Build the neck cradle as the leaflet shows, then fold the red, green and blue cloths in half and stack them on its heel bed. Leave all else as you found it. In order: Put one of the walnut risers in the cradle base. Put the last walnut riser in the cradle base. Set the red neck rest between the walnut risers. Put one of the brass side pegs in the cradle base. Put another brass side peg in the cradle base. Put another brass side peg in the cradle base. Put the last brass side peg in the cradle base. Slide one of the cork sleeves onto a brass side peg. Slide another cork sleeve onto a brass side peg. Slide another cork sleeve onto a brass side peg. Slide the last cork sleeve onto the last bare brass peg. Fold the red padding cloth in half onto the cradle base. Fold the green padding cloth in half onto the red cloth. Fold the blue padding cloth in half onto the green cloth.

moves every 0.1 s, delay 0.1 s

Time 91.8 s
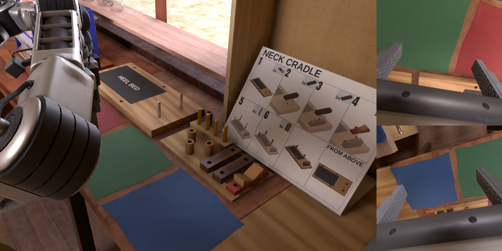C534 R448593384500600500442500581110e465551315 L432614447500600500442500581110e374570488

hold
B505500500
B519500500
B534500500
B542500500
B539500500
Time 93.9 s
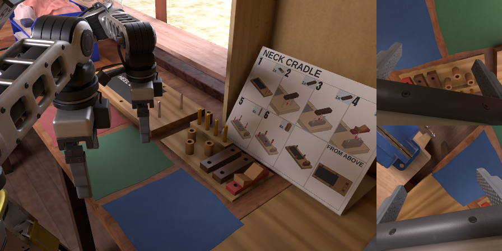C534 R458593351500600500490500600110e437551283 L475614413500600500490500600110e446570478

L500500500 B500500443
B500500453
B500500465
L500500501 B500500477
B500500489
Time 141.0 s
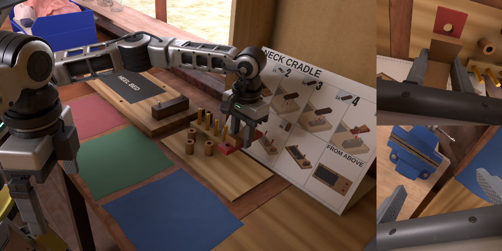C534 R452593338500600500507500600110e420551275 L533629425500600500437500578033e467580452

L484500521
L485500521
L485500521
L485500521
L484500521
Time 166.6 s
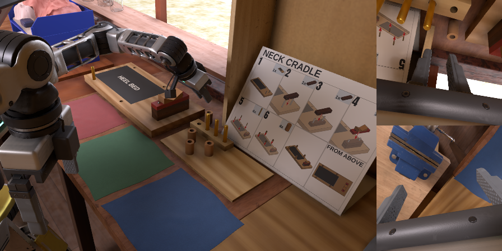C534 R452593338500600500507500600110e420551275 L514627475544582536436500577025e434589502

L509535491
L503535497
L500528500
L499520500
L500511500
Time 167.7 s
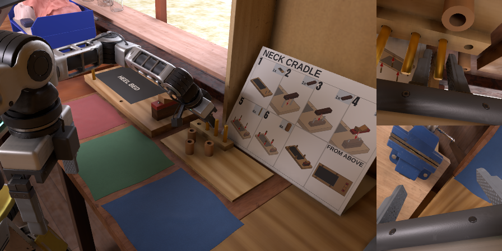C534 R452593338500600500507500600110e420551275 L518645471545582536437500578011e439595498

hold
L500500500
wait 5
L500499500
hold
L500497500
L500497500
L500497500
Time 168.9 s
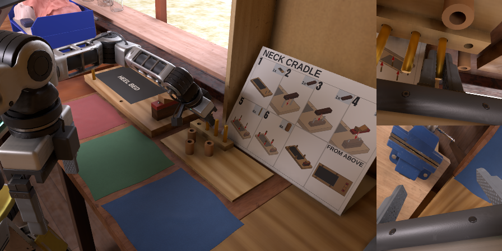C534 R452593338500600500507500600110e420551275 L518644471545582536437500578011e439595498

L500497500
L500496500
L500496500
L500495500
L499494500
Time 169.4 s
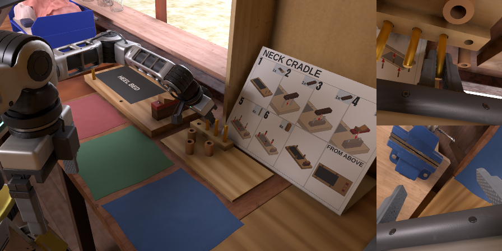C534 R452593338500600500507500600110e420551275 L518643471545582536437500578011e439595498

L499492500
L500491500
L500487500
L500482500
L500474500
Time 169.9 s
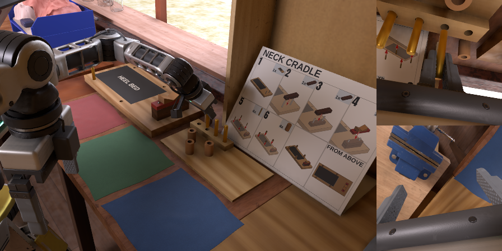C534 R452593338500600500507500600110e420551275 L518637471545582536437500578011e438593499

L500468500
L500464499
L499465501
L494469506
L489475513500499500500
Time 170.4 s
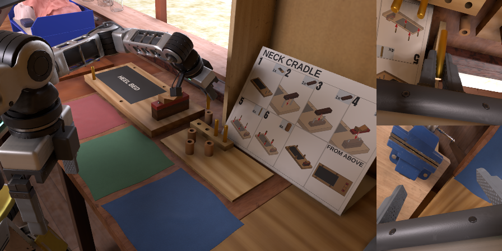C534 R452593338500600500507500600110e420551275 L517618472545582536437500578011e438588498

L483485521500498500500
L479495526500497500500
L477500528500496500500
L476500528500497500500
L476500528500497500500
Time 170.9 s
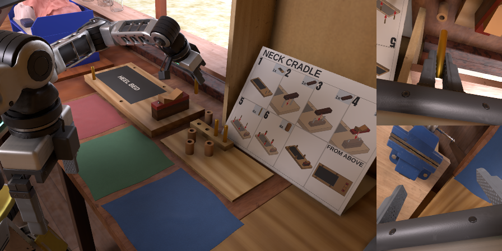C534 R452593338500600500507500600110e420551275 L506614485543582538434500575011e426588506

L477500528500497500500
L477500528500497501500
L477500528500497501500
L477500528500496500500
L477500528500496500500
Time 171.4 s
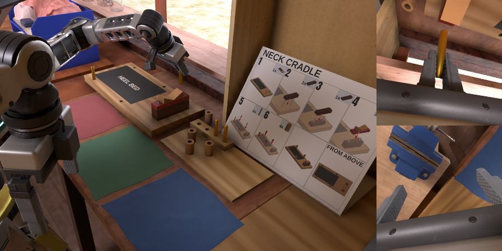C534 R452593338500600500507500600110e420551275 L493615501541582540429500571011e410590511

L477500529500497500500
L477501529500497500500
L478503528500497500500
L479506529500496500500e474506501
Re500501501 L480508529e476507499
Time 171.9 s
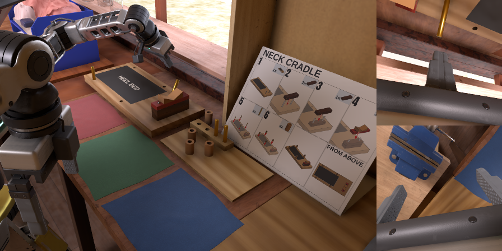C534 R452593338500600500507500600110e420551275 L481616516538582543425500566000e394592512

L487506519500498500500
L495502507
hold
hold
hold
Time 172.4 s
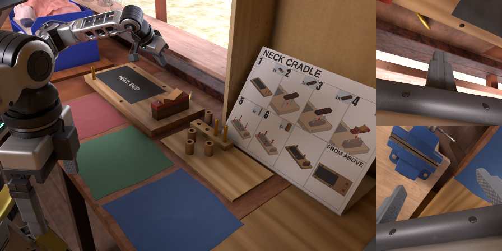C534 R452593338500600500507500600110e420551275 L478617521537582543424500565000e390593512

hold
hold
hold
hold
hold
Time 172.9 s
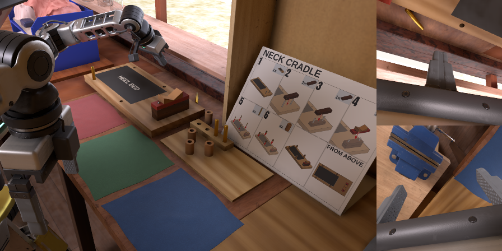C534 R452593338500600500507500600110e420551275 L478617521537582543424500565000e390593512

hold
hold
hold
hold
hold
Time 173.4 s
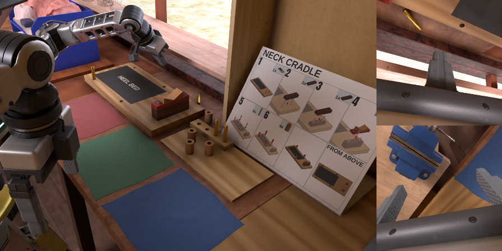C534 R452593338500600500507500600110e420551275 L478617521537582543424500565000e390593512

L501503501500501500510
L503507502501503499515
L504511503501504499500
L505513503501505499512
L507515504501506498500
L508517504502507498512
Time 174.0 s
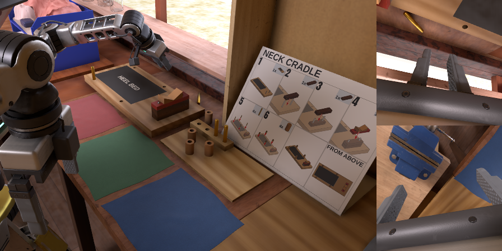C534 R452593338500600500507500600110e420551275 L480622523541581542428500570027e388594512

L507518505502507498500
L507518505502507498512
L508517504502507498500
L508518504502507498512
L507518504502506498500
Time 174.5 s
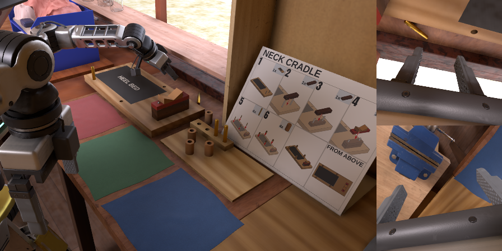C534 R452593338500600500507500600110e420551275 L484631525549578539437500578051e386593512

L507517504501506498510
L507516504501506498500
L506515504501506498505
L505511503501505498500
L503507502501503499500
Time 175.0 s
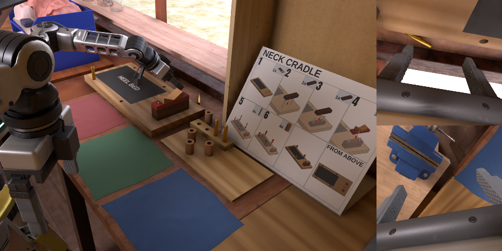C534 R452593338500600500507500600110e420551275 L488640527556575535446500584078e385593512

L501504501
hold
hold
hold
L501500500
L502501501
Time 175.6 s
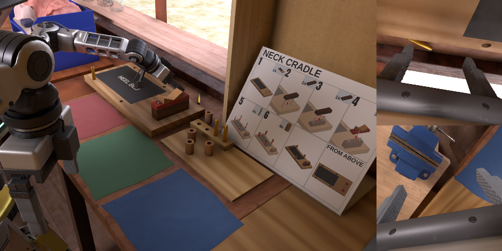C534 R452593338500600500507500600110e420551275 L489642527557574534449500586078e386593512

L503501502501500499500
L503502503
L504502503
L504502504500501499500
L504502504
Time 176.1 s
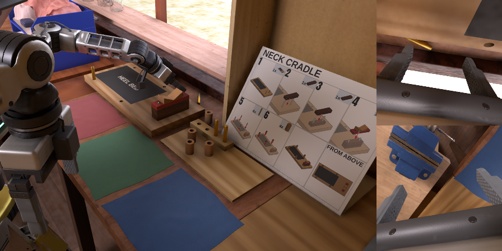C534 R452593338500600500507500600110e420551275 L491643529558573535449500586078e387593512

L504502504501500499500
L504502503
L504502504
L504502504500500499500
L504502503
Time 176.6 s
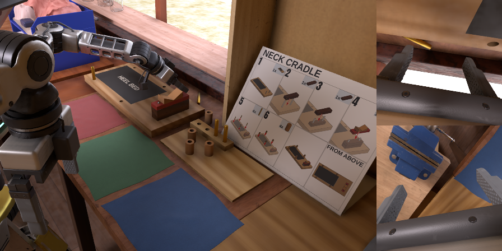C534 R452593338500600500507500600110e420551275 L493644531559572535449500586078e389593512

L504502503501500499500
L504502504501500499500
L504503504
L504502504501500499500
L504502503
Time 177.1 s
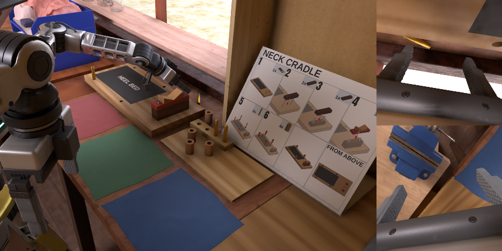C534 R452593338500600500507500600110e420551275 L495646533561571536449500586078e391593512

L504502504500500499500
L504502504500500499500
L504502503501500499500
L504502503501500499500
L504502504
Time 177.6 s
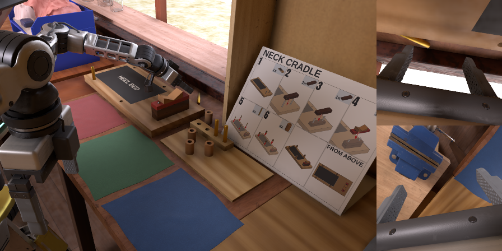C534 R452593338500600500507500600110e420551275 L497647535562569537449500586078e393593512

L504502503500500499500
L505503502
L505503501
L505502500
L505501499500500501500
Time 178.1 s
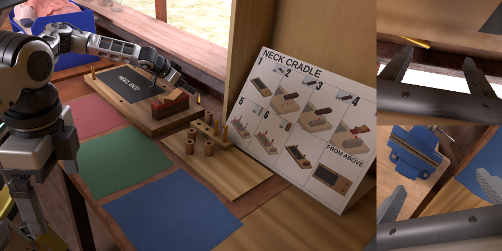C534 R452593338500600500507500600110e420551275 L500648536563569537449500586078e395593512

L505501497
L505501497499500501500
L504502497499500501500
L505501497499500501500
L505501497499500501500
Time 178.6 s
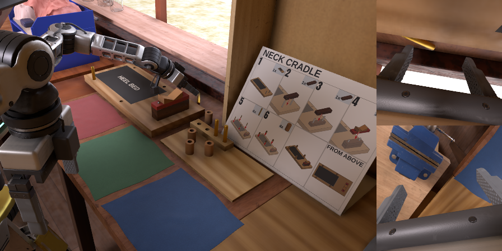C534 R452593338500600500507500600110e420551275 L502649535561570536449500586078e398593512

L505501497499500501500
L504501498500500501500
L505501497500500502500
L505502497
L505502497499500501500
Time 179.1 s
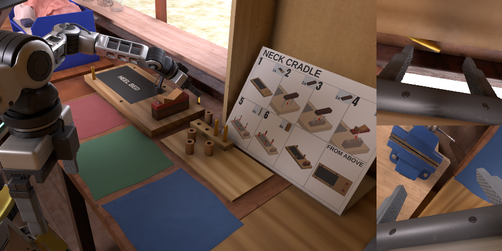C534 R452593338500600500507500600110e420551275 L505649533559572535449500586078e402594512

L504501497499500501500
L505501497499500501500
L505501497
L505501497499500501500
L505501497
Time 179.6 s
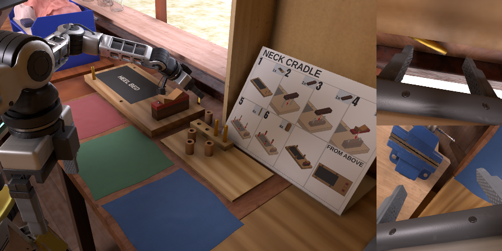C534 R452593338500600500507500600110e420551275 L507650531558574534449500586078e405594512

L504501497500500501500
L503502498500500501500
L502501499
hold
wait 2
L501501500500500501500
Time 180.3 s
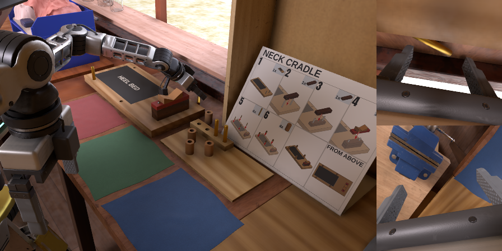C534 R452593338500600500507500600110e420551275 L509651530557575534449500586078e407594511

L501501499499500501500
L502502499499500501500
L502502499499500501500
L502503498499500502500
L502504498
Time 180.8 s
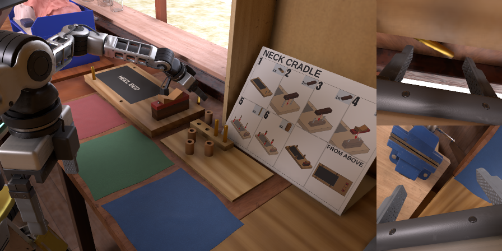C534 R452593338500600500507500600110e420551275 L510651530556576533449500586078e409594511

L502504498499500502500
L502504498499500502500
L502503498499500502500
L502503498499500502500
L502503499
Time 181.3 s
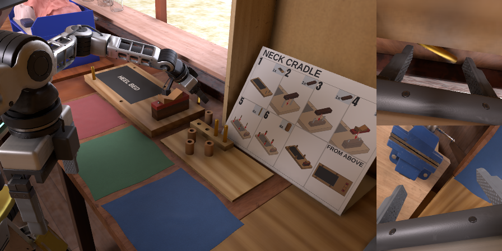C534 R452593338500600500507500600110e420551275 L511653529553579531449500586078e411594511

L501504499
hold
L500502499
hold
hold
L501501500499500501500
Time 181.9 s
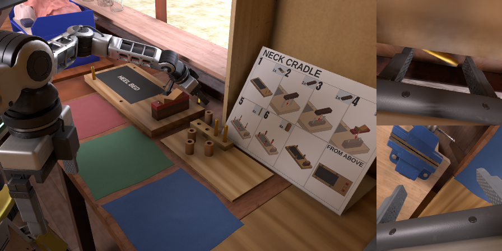C534 R451593338500600500507500600110e420551275 L511655528553579531449500586078e412595510

hold
L500501500500500500500
hold
hold
L500501500500500500488
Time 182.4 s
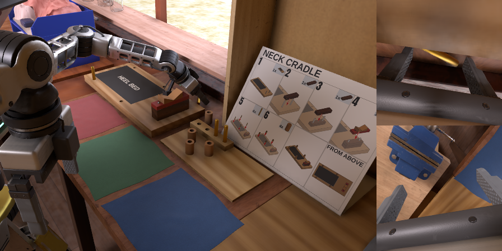C534 R451593338500600500507500600110e420551275 L511655528552579531449500586078e412595510

hold
hold
hold
L501501500500500501489
hold
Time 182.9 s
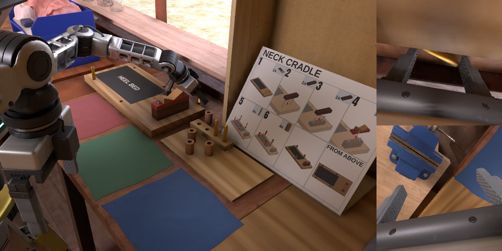C534 R451593338500600500507500600110e420551275 L511655528552579531449500586056e412595510

hold
hold
L500501500500500500492
hold
hold
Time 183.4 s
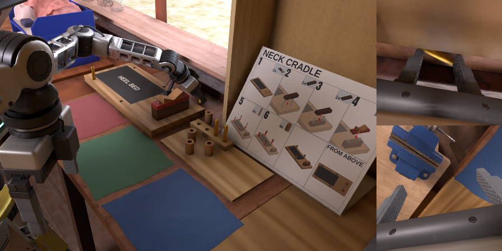C534 R452593338500600500507500600110e420551275 L511655528552580531449500586047e413595510

L500501501500500500494
hold
hold
L500501501500500500494
hold
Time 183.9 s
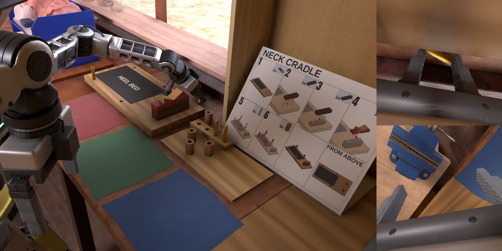C534 R451593338500600500507500600110e420551275 L511655528552580531449500586035e413595510

L500501501500500500495
hold
L501501500500500500495
hold
hold
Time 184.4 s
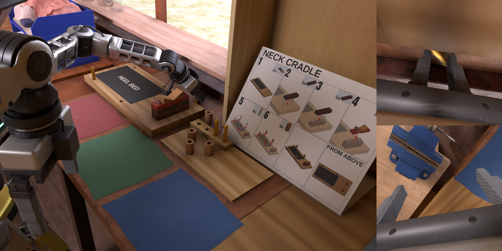C534 R451593338500600500507500600110e420551275 L511655528552580531449500586025e412595510

L501501500500500500495
hold
L500501500500500500495
hold
hold
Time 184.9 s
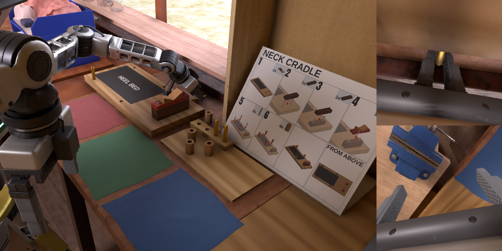C534 R452593338500600500507500600110e420551275 L511655528552579531449500586015e412595510

L500501500500500500485
hold
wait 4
L500500501
L500499501
L500498501501500499500
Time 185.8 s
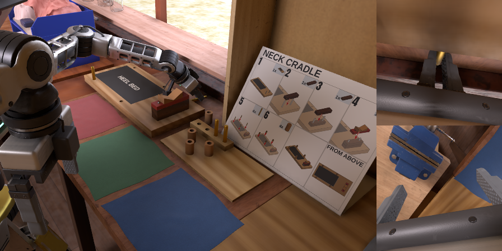C534 R451593338500600500507500600110e420551275 L511655528552579531449500586011e412595510

L499496502501500498500
L498495502501500498500
L497495502501500498500
L496496503501500497500
L496496503501500497500
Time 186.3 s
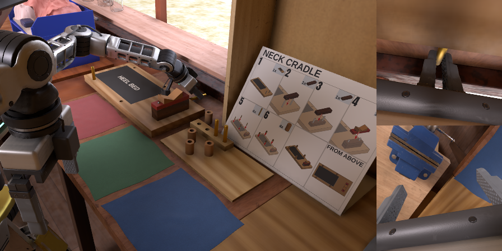C534 R452593338500600500507500600110e420551275 L510653529555577532449500586011e409594511

L496496503502500498500
L497497503502500498500
L496497504501500498500
L496497504501500498500
L496497504501500498500
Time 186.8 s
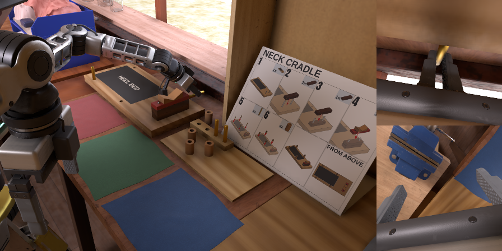C534 R452593338500600500507500600110e420551275 L509651531558574534449500586011e406594511

L497498504501500498500
L497498504501500498500
L496498504501500498500
L496498504501500498500
L496498504501500498500
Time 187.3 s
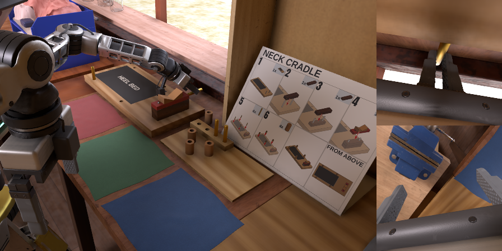C534 R452593338500600500507500600110e420551275 L507650533560571535449500586011e403594512

L496498503502500498500
L496498504
L496497504501500498500
L497496504501500497500
L497497503502500497500
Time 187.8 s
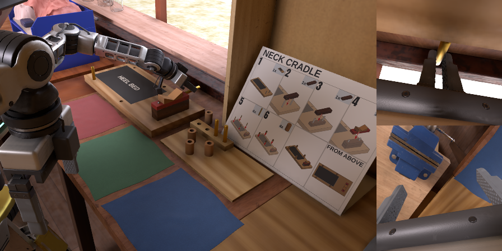C534 R452593338500600500507500600110e420551275 L504649535563568537449500586011e399593512

L497497504502500498500
L497496504501500498500
L497496504502500497500
L497496504502500497500e493503500
L497496504502500497500
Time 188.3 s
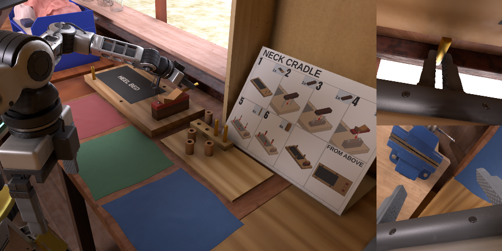C534 R452593338500600500507500600110e420551275 L503647537566564539449500586011e397593512

L497495503502500497500
L497495503502500497500
L497496503501500497500
L496496503501500497500
L496496502501500498500
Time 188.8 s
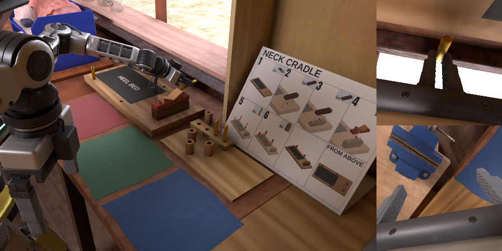C534 R452593338500600500507500600110e420551275 L501645539569559541449500586011e394594512

L496496501501500498500
L496496502501500498500
L496496502501500498500
L496496501501500498500
L495496500
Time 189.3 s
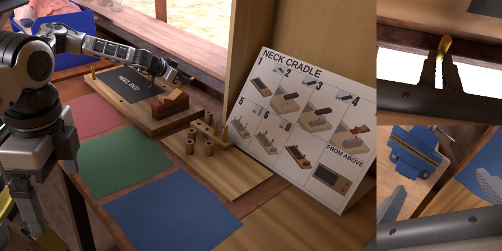C534 R452593338500600500507500600110e420552275 L499643540572555542449500586011e390593512

Re500499500 L495497500e494503499
L495497500501500500500
L496497499
L495497499
L495496500
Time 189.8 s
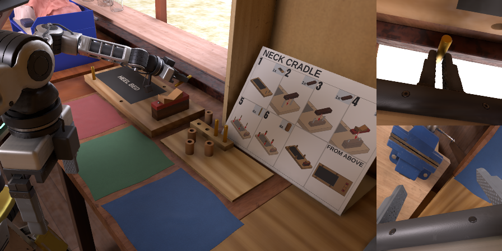C534 R452593338500600500507500600110e420551275 L497641540572554543449500586011e387594512

L495497500
L495497499
L495497499
L495498500
L495498499
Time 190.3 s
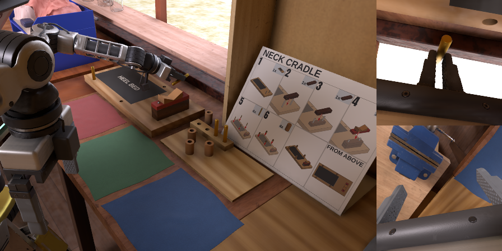C534 R452593338500600500507500600110e420551275 L494639540572554543449500586011e384594511

L494498499
L494499499
L494500499499500501500
L495500499
L494499499
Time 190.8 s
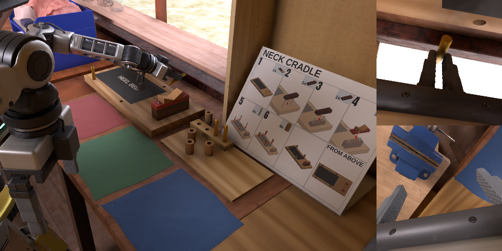C534 R452593338500600500507500600110e420551275 L491639539572555543449500586011e381593511

L494499499
L494499499
L495500499
Re500499500 L495500499500500501500e495503499
L494500499
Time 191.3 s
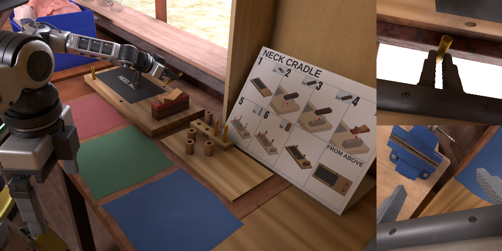C534 R452593338500600500507500600110e420551275 L488639539572555543449500586011e378593510

L494499499
L495500499
L497500500499500500500
L498500500
hold
